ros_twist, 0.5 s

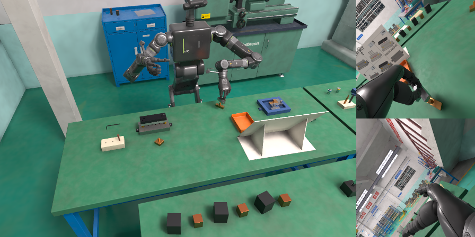R 523 -281 476, 56 82 14, 81 -57 11, 96, tips 15 -12 123, 21 106 124, 4 106 125, -13 107 122, -28 104 102. L 413 126 108, 1 1 -100, -100 6 -1, 4, tips 15 -36 124, 24 -53 125, 6 -57 126, -9 -40 59, -20 -38 54. Base. Camera 1680 -431 1081, -75 14 -65, 21 98 -2

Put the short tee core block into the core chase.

right_twist: {linear: {x: -0.001, y: 0.002, z: 0.001}, angular: {x: 0.00, y: 0.00, z: 0.00}}
right_gripper: {position: 0.096}
right_thumb: {thumb_x: 0.000, thumb_y: 0.000, thumb_z: 0.000}
right_index: {index_x: 0.000, index_y: 0.000, index_z: 0.000}
right_middle: {middle_x: 0.000, middle_y: 0.000, middle_z: 0.000}
right_ring: {ring_x: 0.000, ring_y: 0.000, ring_z: 0.000}
right_little: {little_x: 0.000, little_y: 0.000, little_z: 0.000}
left_twist: {linear: {x: 0.057, y: 0.253, z: 0.000}, angular: {x: 0.01, y: -0.02, z: -0.21}}
left_gripper: {position: 0.000}
left_thumb: {thumb_x: 0.000, thumb_y: 0.000, thumb_z: 0.000}
left_index: {index_x: 0.000, index_y: 0.000, index_z: 0.000}
left_middle: {middle_x: 0.000, middle_y: 0.000, middle_z: 0.000}
left_ring: {ring_x: 0.000, ring_y: 0.000, ring_z: 0.000}
left_little: {little_x: 0.000, little_y: 0.000, little_z: 0.000}
cmd_vel: {linear: {x: 0.000, y: 0.000}, angular: {z: 0.000}}
